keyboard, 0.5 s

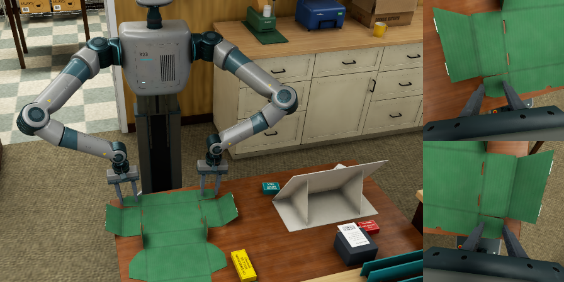R -332 1316 1417, 9 100 1, -98 9 -17, 52. L 16 1316 1476, -9 100 -1, -98 -9 -17, 52. Base. Camera 1339, 1 58 82, 100 -2 0

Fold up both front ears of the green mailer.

R> d27 r49 w5 i2 l14 x1 L> a27 r48 s4 k2 j14 x1
